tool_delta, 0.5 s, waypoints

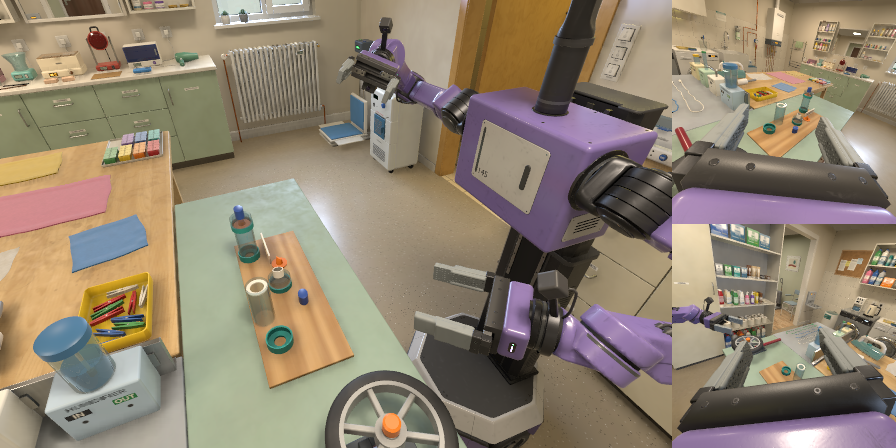R 52 207 759, -33 7 -94, -89 -34 29, 94. L 127 389 338, -89 7 45, 45 1 89, 94. Base. Camera 658, -2 60 80, 100 4 0

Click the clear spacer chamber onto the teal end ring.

R501499499500500500500 L471505558502491499486 B500500500
